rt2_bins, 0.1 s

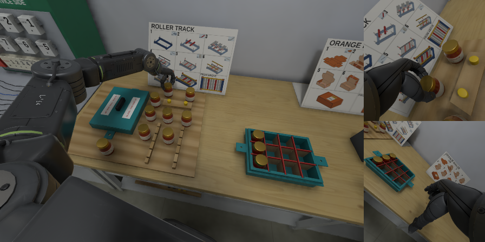R 356 -422 243, 0 0 -100, 97 25 0, 81, tips 13 -10 103, 18 89 104, 3 90 105, -11 90 102, -24 88 86. L 662 330 75, 0 0 -100, -95 31 0, 41, tips 13 -11 105, 20 -64 105, 5 -65 105, -9 -34 55, -18 -32 50. Base. Head 23 52. Camera 122 29 583, 56 24 -79, 39 -92 0

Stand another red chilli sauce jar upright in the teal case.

0 128 128 128 128 128 128 0 128 128 128 128 128 128 128 128 128 128 128 128 128 128 128 128 128 128 128 128 128 149 128 127 128 128 129 128 128 129 128 128 128 128 128 128 128 128 128 128 128 128
